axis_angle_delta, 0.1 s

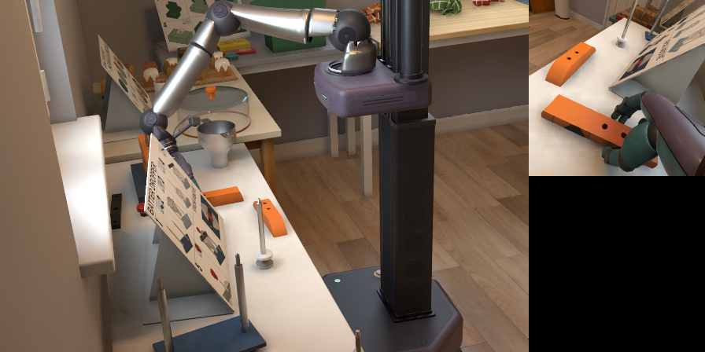R 527 104 788, -30 -3 -95, -10 100 -1, 44, tips 15 18 124, 24 77 125, 6 77 125, -10 40 66, -22 39 60. Base. Camera 580 1911 1668, -12 -90 -42, -98 17 -8

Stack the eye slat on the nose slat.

position: 0.0 0.0 -0.6; rotation: -0.22 -0.95 -0.20 0.2; gripper: 4.6; thumb: 0.0 -0.2 0.0; index: 0.0 0.0 0.0; middle: 0.0 0.0 0.0; ring: 0.0 0.0 0.0; little: 0.0 0.0 0.0
base: 0.0 0.0 0.0
